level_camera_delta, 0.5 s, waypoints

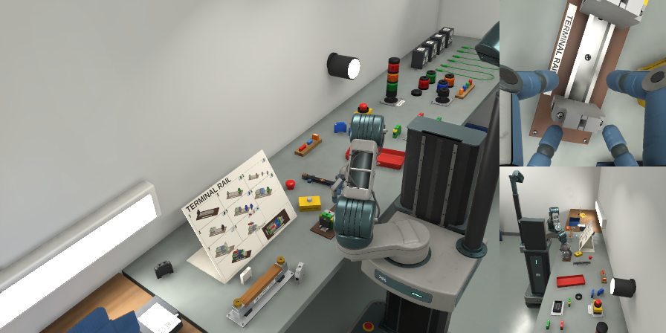R 265 1157 1439, -28 96 -8, -41 -4 91, 77, tips 0 -48 157, 48 0 158, 0 48 158, -48 0 157. Base. Camera 2015, -5 56 83, 100 9 0

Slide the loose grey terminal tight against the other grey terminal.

R492493490481449518501t500499500i500500500m500500500r500500500 B500500500
